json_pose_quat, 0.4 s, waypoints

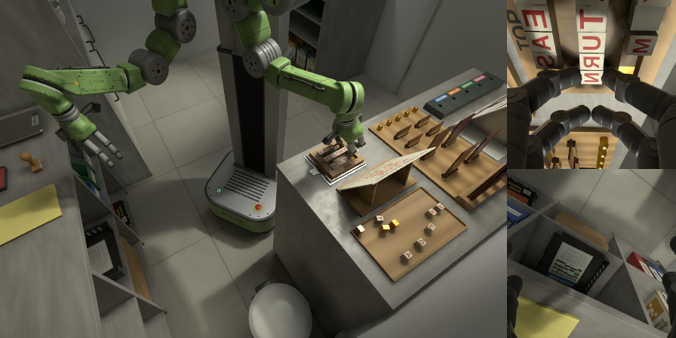R 503 -251 119, 0 0 -100, 0 100 0, 126, tips 18 -74 147, 18 74 147, -18 74 147, -18 -74 147. L 82 457 59, -29 20 -93, -56 -83 -1, 14, tips 19 15 147, 18 -15 147, -18 -8 145, -18 8 145. Base. Camera 750 458 736, -52 -30 -80, -45 89 -4
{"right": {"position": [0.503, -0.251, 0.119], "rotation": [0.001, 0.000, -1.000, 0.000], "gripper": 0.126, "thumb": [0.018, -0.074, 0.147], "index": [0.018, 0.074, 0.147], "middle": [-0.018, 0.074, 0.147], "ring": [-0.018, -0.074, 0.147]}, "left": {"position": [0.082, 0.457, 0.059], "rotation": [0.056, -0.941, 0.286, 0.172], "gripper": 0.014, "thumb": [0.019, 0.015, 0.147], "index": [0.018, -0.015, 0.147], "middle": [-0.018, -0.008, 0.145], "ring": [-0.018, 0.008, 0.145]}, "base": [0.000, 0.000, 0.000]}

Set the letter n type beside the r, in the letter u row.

{"right": {"rotation": [0.000, 0.000, -1.000, 0.000]}, "left": {"gripper": 0.015, "thumb": [0.019, 0.016, 0.147], "index": [0.018, -0.017, 0.147]}}
